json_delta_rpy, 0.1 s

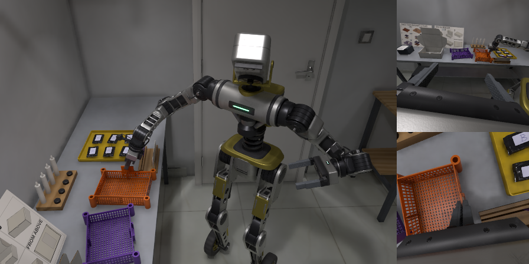R 378 -444 81, 24 -35 -90, -83 -56 -1, 3. L 275 310 345, 56 -79 -27, -83 -54 -14, 110. Base. Camera 1117 530 1070, -66 -49 -56, -59 81 -1

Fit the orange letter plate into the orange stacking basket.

{"right": {"position": {"x": 0.0, "y": 0.0, "z": -2.8}, "grip": 0.15}}
